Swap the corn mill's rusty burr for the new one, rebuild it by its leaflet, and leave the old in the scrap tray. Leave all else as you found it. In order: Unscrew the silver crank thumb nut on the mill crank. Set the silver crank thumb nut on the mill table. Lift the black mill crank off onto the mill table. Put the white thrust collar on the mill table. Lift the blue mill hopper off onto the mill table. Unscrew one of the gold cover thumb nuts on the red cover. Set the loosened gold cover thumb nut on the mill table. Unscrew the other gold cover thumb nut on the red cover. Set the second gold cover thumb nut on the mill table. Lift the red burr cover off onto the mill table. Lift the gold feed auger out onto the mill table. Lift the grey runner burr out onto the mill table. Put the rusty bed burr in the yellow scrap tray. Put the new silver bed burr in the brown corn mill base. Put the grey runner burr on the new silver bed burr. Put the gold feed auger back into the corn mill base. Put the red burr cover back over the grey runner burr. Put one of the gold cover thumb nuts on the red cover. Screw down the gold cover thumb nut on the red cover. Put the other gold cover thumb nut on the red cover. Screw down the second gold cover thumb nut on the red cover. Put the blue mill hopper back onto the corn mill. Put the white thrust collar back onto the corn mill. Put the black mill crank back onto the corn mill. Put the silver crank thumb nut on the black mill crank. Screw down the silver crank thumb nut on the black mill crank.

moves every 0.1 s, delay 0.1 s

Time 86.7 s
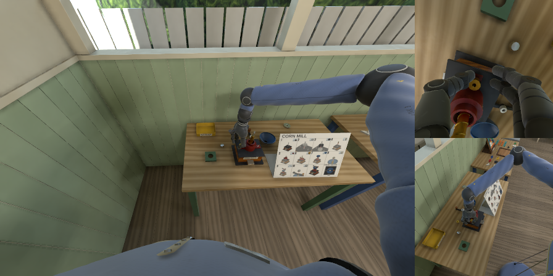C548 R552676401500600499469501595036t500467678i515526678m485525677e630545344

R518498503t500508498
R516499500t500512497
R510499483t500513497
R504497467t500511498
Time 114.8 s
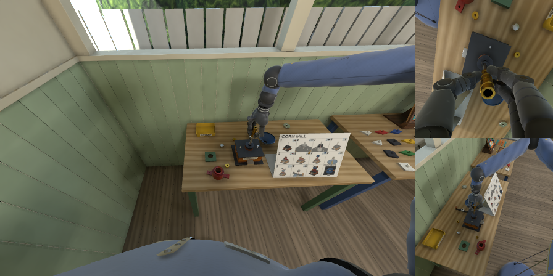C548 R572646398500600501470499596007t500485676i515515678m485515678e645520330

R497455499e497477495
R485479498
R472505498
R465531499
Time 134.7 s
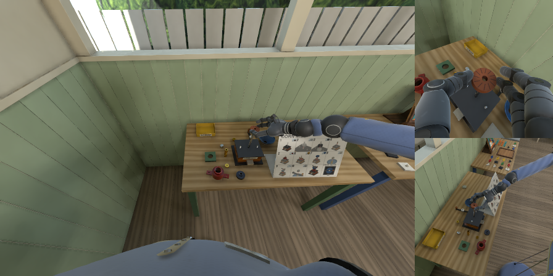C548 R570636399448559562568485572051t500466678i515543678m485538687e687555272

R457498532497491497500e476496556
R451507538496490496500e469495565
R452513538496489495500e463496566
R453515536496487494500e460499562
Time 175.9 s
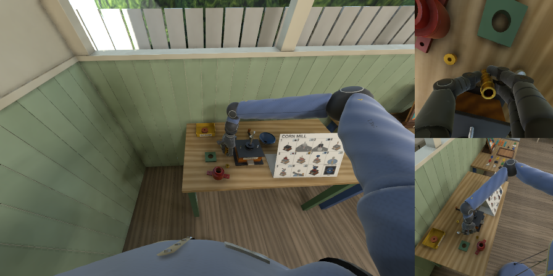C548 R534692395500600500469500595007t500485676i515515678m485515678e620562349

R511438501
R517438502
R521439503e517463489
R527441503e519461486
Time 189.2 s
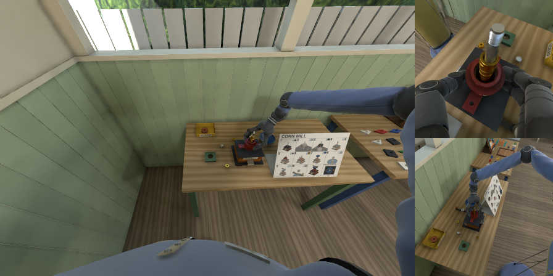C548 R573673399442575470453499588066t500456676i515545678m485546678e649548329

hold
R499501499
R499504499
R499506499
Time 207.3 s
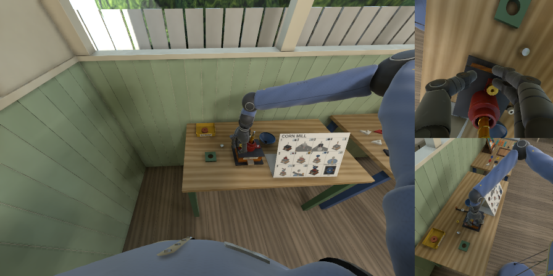C548 R551676391499600501467499595034t500473676i515526678m485532679e631536344

R523501507t500499500m500490498
R521501507m500485497e506499496
R510499517m500483497
R500499529m500486497
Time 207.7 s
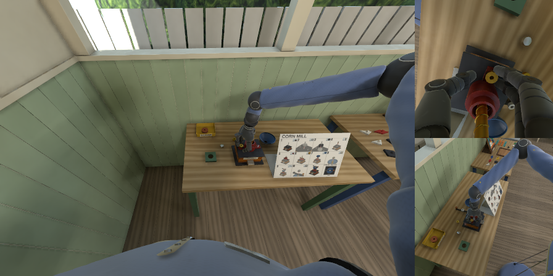C548 R559676395499600500467500595036t500472676i515531679m485530679e635536340

R489499523i500495498m500497499
R482499510i500498499m500503500
R480498502m500505501
R478499500t500509498i500501500e487503508
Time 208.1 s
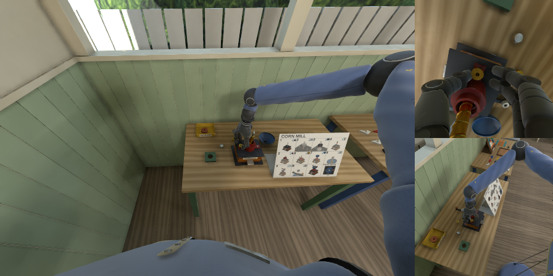C548 R555677402500600499468501595039t500463678i515526678m485524677e628537345

R477499499t500513498e486500508
R478498494t500514497
R488498476t500511498
R501498461t500501500
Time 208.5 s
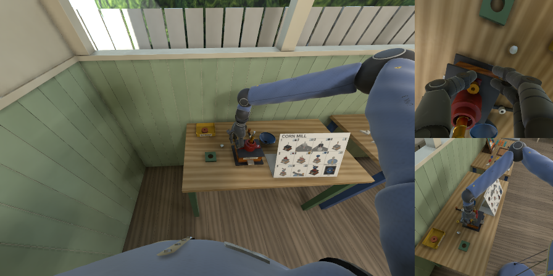C548 R547676399500600500468500595029t500475676i515527678m485526678e624536347

R512498470t500497501
R517498489t500495501e514499491
R517499503e509498494
R520500508e509499494
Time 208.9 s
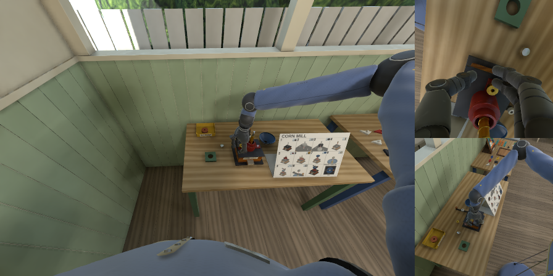C548 R551676391499600501467499594034t500473676i515527678m485532679e631536344

R523501507m500491498
R522500507m500486497
R511499518m500483497
R500499529i500496500m500486497
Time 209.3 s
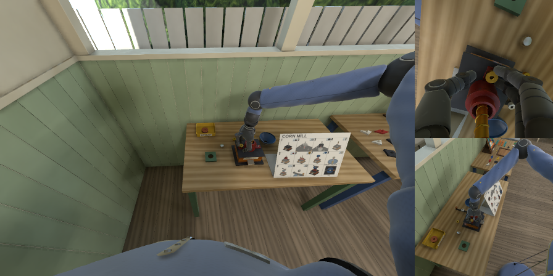C548 R559676394499600500467500595036t500472676i515532679m485530678e635535340

R489499523m500496499
R482499510m500503501e483501511
R479498502
R477498500t500509499m500504501
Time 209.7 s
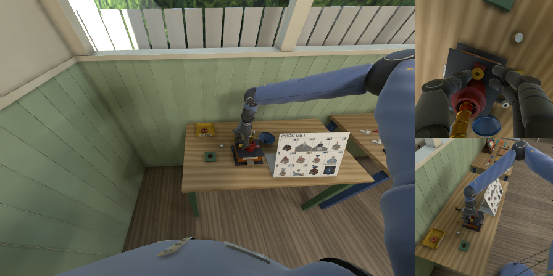C548 R555676402500600499468501595039t500463678i515526678m485524677e628536345

R477499499t500513498
R479499496t500514497
R490499485t500511497
R501498476t500501500e510499494
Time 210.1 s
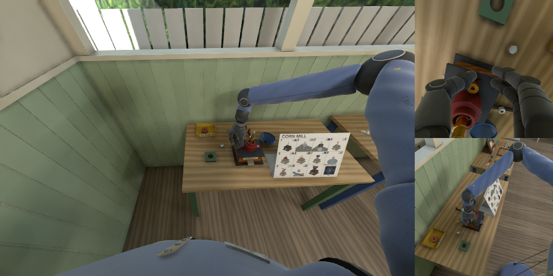C548 R547677400500600500468500595029t500475676i515526678m485526678e624537347

R504497482t500497501
R501498493t500495501
hold
hold
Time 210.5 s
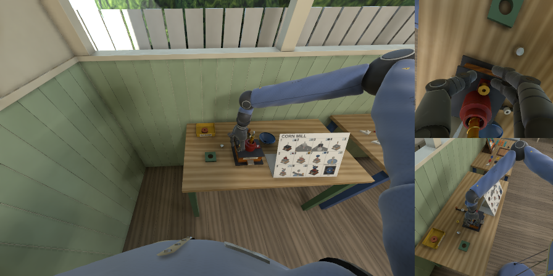C548 R548676395500600500468500595031t500473676i515526678m485526678e627536346

hold
hold
R501498503
R504497506
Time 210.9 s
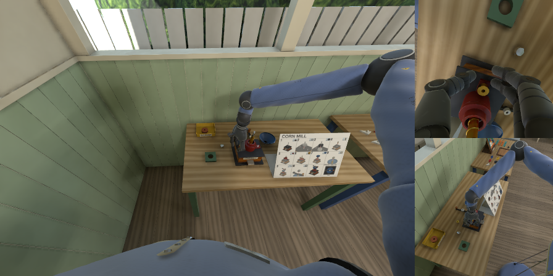C548 R549676395500600500468500595032t500472676i515526678m485526678e627536346

R507498494
R510499481
R514499489
R517498505
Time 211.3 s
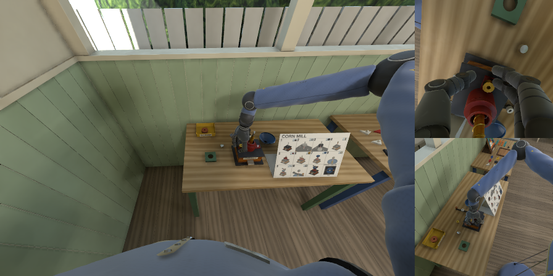C548 R552676392500600500468500595035t500472676i515526678m485533679e630536343

R517500508m500491498e506498496
R513500505m500489498e503499498
R509499514m500490498e499502501
R504498524m500493499e491502506
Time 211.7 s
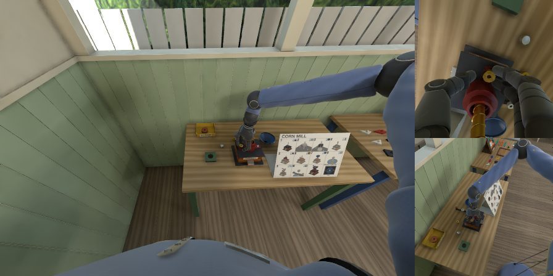C548 R558677396500600500468500595033t500472676i515528679m485526678e633536342

R488499513m500500501
R473498496m500503501
R468498493t500504500
R472498499t500506499
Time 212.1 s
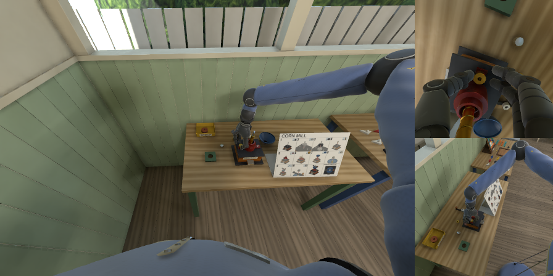C548 R553676399500600500468500595034t500469677i515526678m485525678e628536345

R488499496t500502500
R503499489e505499497
R511498479
R511498475
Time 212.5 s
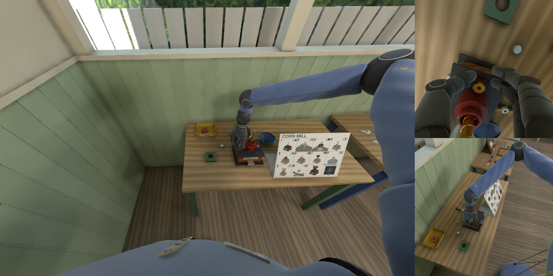C548 R550676397500600500468500595031t500472677i515526678m485526678e626536346

R514499490
R517499506
R517500508m500490498
R514500505m500489498
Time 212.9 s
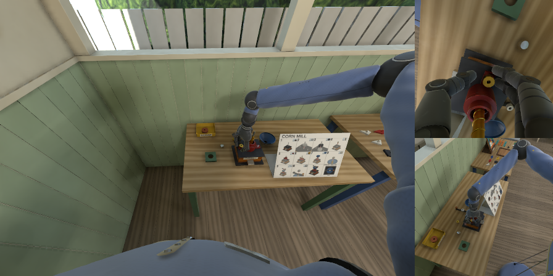C548 R556676395500600500468500595034t500472677i515526678m485533680e632536342

R509499514m500491498e497500502
R504498524m500493498e488501508
R489498514m500499500e485504510
R473499496m500503501e484503510
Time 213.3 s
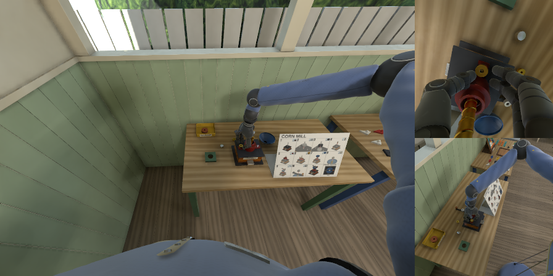C548 R559677401500600499468500595032t500470677i515527678m485523677e631536343

R468499493
R471497498t500505498
R486498492t500502499
R498499482
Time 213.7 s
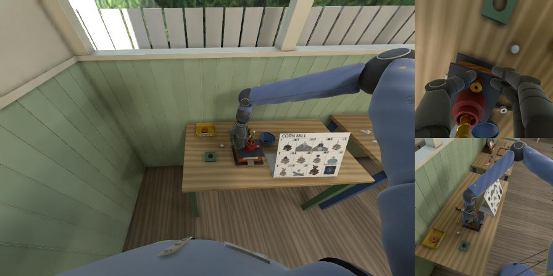C548 R548675399500600500468500595031t500473676i515526678m485526678e625536347

R503499484t500499501
hold
Rt500499500
hold
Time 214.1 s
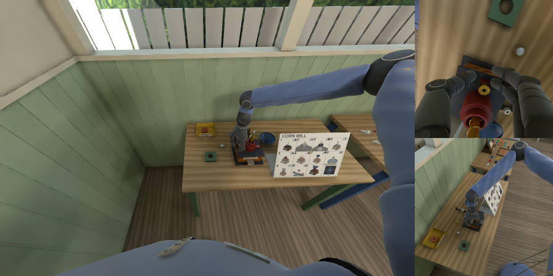C548 R548676395500600500468500595031t500472677i515526678m485526678e627536346

hold
hold
R500486499t500497500i500504500m500504500
R500473499e502482497
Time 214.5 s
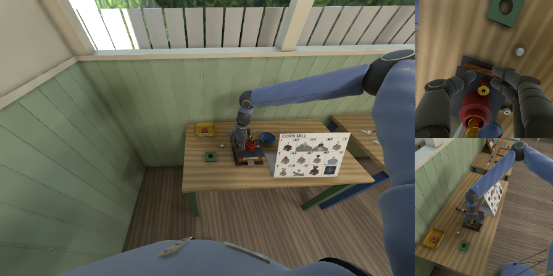C548 R549675395500600500468500595032t500472676i515526678m485526678e627536345

R499463499
R498459502500498500500
R501463515500489500500
R503471532499479499500e488480504
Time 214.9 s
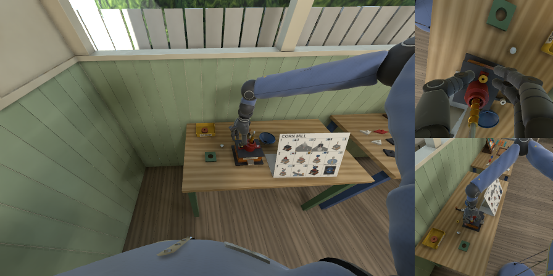C548 R549660396499600501465499594038t500469677i515530678m485530678e629528343

R505487544499470499500e477486511
R504501549500463500500e471493515
R505512545501460500500e470500516
R504518540501460500500
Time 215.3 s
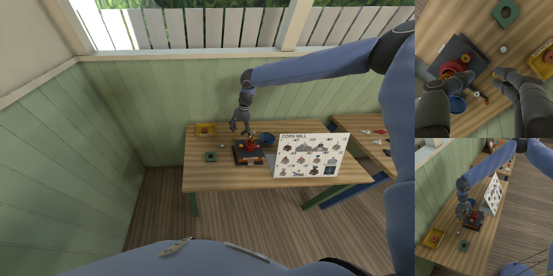C548 R551657415499600499426500567038t500469677i515530678m485530678e621521347

R504525533501460500500
R503530529502460500500e470514516
R502537524502460500500e470516515
R501542519502460500500e473524514
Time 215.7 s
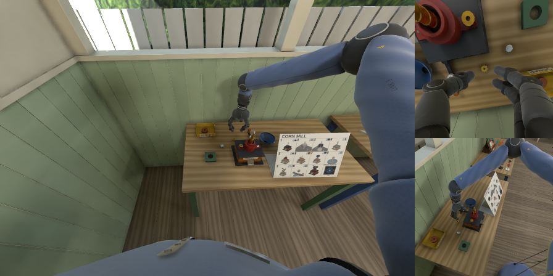C548 R553669429499600499401500513038t500469677i515530678m485530678e608524353

R501546513502463500500e483538511
R501546508502468499500e494550507
R500540503502476500500e499549503
R500530499501484500500e500537502
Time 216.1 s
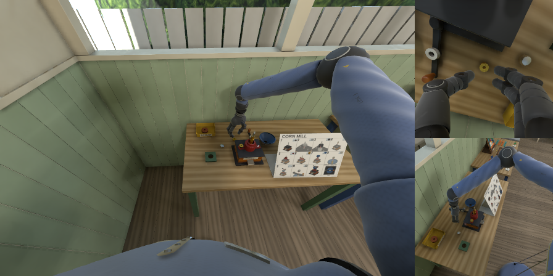C548 R554688435500600499407500462038t500469677i515530678m485530678e600537358

R500514498e500521501
R499502499501498500500
hold
hold
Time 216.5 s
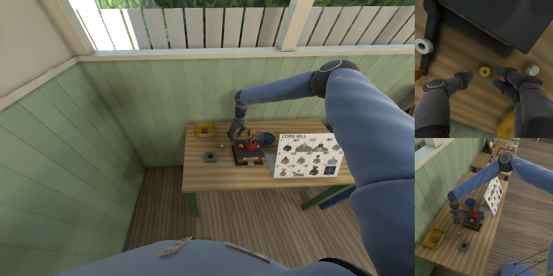C548 R554694435499600500412499453038t500469677i515530678m485530678e601546358

R499506499t500504500i500495500m500495500e499515501
R500513499t500505500i500494500m500494500e501526500
R500516499t500505500i500494500m500494500e501528498
R499512500t500505500i500494500m500494500e500523498
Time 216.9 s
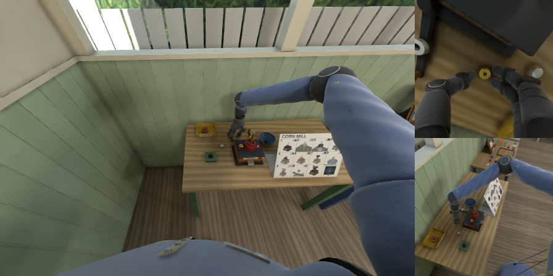C548 R554698435500600499412499453030t500473677i515526678m485525678e602551358

R498508498t500505500i500494500m500494500e498518500
R499503499t500505500i500494500m500494500e499515500
Rt500505500i500494500m500494500
Rt500505500i500499500m500494500
